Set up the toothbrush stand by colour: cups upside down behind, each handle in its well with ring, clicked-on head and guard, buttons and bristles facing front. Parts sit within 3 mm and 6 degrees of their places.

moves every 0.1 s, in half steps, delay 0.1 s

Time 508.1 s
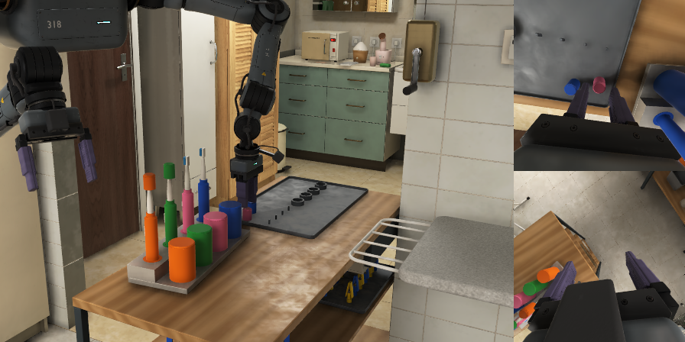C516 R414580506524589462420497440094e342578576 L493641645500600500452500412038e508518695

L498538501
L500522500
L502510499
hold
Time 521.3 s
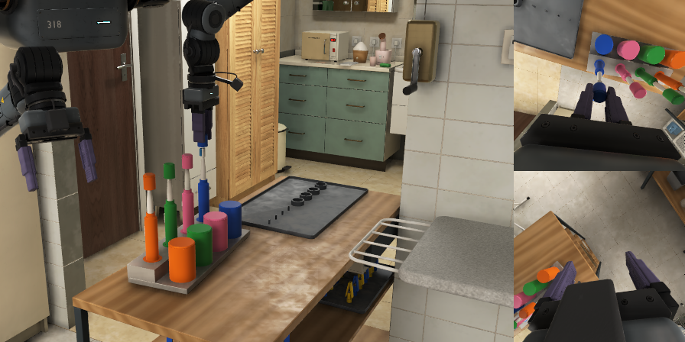C516 R414580506524589462420497440094e342578576 L465589618499600500463500407025e508488668

L500526500
L502526499
L502522499
L502518499
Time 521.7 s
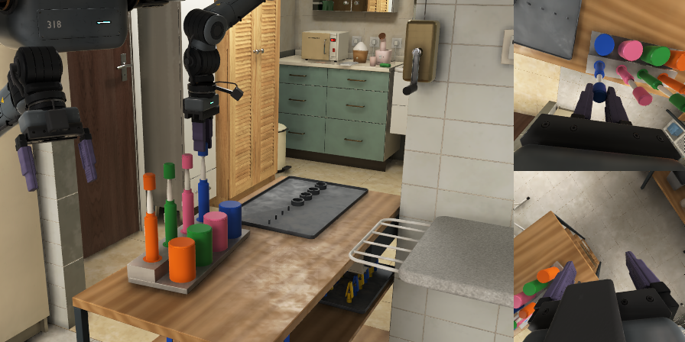C516 R414580506524589462420497440094e342578576 L466594618499600500463500407025e509492667

L500512500
L500504500
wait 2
L500500500500500500540
L500500500500500500540
L500500500500500500540
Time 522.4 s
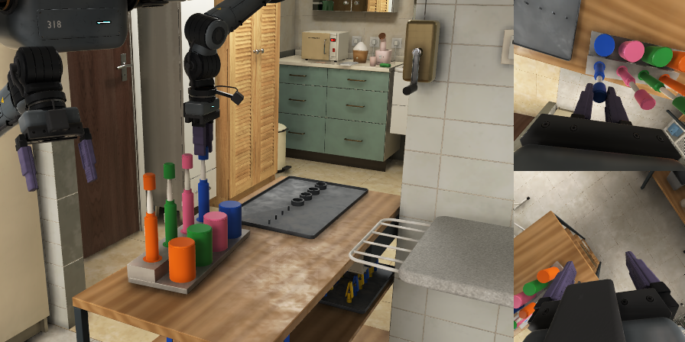C516 R414580506524589462420497440094e342578576 L466596618499600500463500407025e509493667

L500500500500500500540
L500500500500500500540
L500500500500500500529
hold
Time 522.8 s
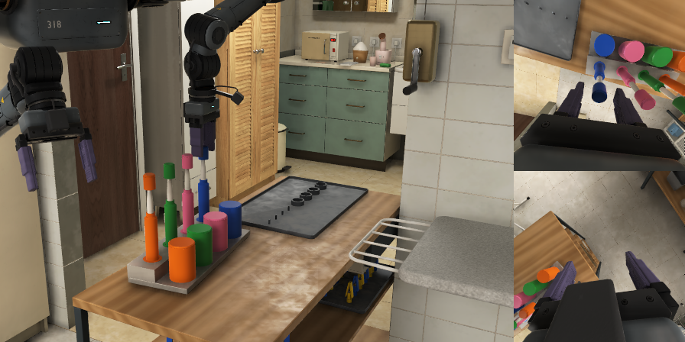C516 R414580506524589462420497440094e342578576 L466596618499600500463500407065e509493667

hold
hold
hold
L500490500
L500470500e499474503
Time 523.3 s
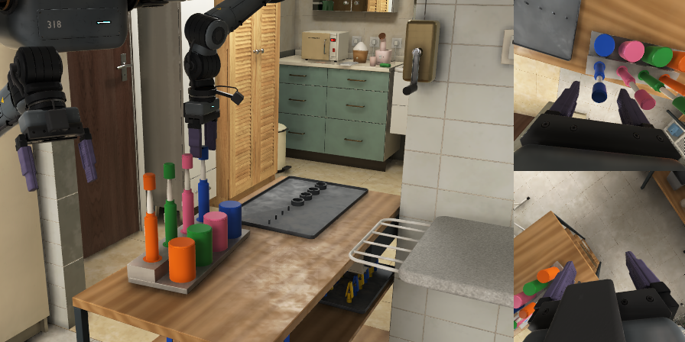C516 R414580506524589462420497440094e342578576 L466595618499600500463500407069e509492667

L502448499
L504432499
L508426497
L517426494e494448521
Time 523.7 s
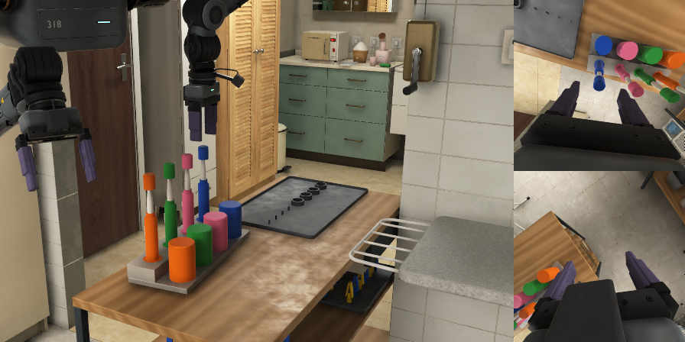C516 R414580506524589463420497440094e342578576 L466581618500600500463500407069e508483670

L520438491e491440516
L516456492e491452511
L511474494e494474506
L506490498
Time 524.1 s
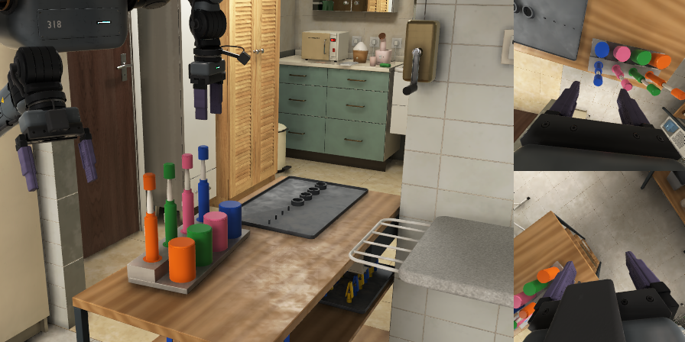C516 R414580506524589462420497440094e342578576 L470571616500600500463500407069e507473673

hold
hold
hold
hold
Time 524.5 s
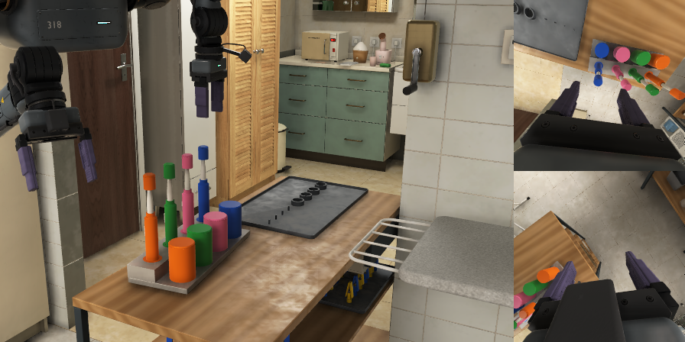C516 R414580506524589462420497440094e342578576 L470571616499600500463500407069e507473673

hold
hold
hold
hold
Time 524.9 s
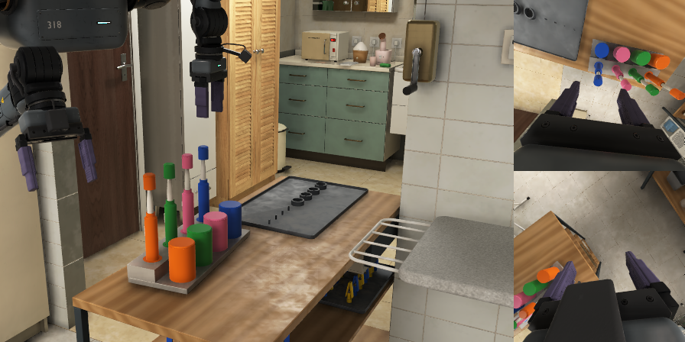C516 R414580506524589462420497440094e342578576 L470571616499600500463500407069e507473673

done
